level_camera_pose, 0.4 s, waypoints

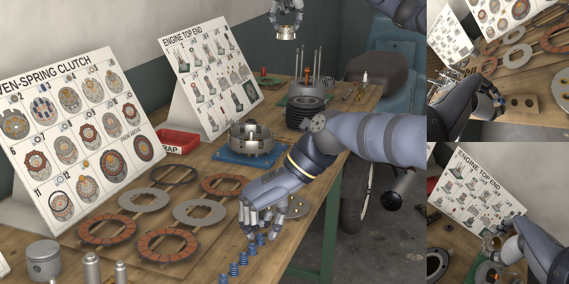R 211 268 1565, 0 100 0, -93 0 36, 38, tips 15 19 124, 24 72 125, 6 73 125, -10 43 56, -22 42 51. L 83 498 807, 0 100 0, 100 0 1, 10, tips 15 -29 124, 15 -65 126, 6 -43 74, -10 -40 66, -22 -39 60. Base. Camera 532, 0 37 93, 100 0 0
R553567641500600500407500536038t500500500i500500500m500500500r500500500l500500500 L521624452500600500600500501010t500500500i500500500m500500500r500500500l500500500 B500500500

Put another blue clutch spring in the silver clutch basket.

R553567641500600500407500536024t502528492i498486497m500486496r500499500l501499501 L521624452500600500600500501000t501493500i501508499l500500499
